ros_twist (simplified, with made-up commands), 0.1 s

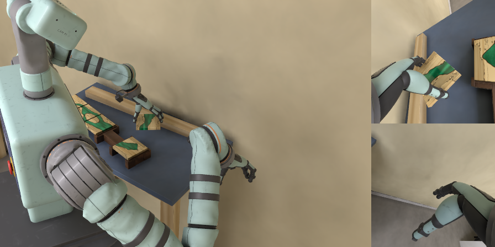R 423 -197 254, 0 0 -100, 100 0 0, 81, tips 13 -10 103, 18 89 104, 3 90 105. L 395 395 73, -16 9 -98, -89 42 18, 81, tips 18 -16 108, 18 -113 87, 4 -113 90. Base. Camera -109 -921 1081, 38 72 -59, 90 -44 4

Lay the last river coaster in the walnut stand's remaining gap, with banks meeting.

right_twist: {linear: {x: 0.000, y: 0.000, z: 0.000}, angular: {x: 0.00, y: 0.00, z: 0.00}}
right_gripper: {position: 0.081}
right_thumb: {thumb_x: 0.000, thumb_y: 0.000, thumb_z: 0.000}
right_index: {index_x: 0.000, index_y: 0.000, index_z: 0.000}
right_middle: {middle_x: 0.000, middle_y: 0.000, middle_z: 0.000}
left_twist: {linear: {x: -0.223, y: -0.018, z: 0.002}, angular: {x: 0.00, y: 0.03, z: 1.08}}
left_gripper: {position: 0.070}
left_thumb: {thumb_x: 0.000, thumb_y: 0.000, thumb_z: 0.000}
left_index: {index_x: 0.000, index_y: 0.000, index_z: 0.000}
left_middle: {middle_x: 0.000, middle_y: 0.000, middle_z: 0.000}
cmd_vel: {linear: {x: 0.000, y: 0.000}, angular: {z: 0.00}}
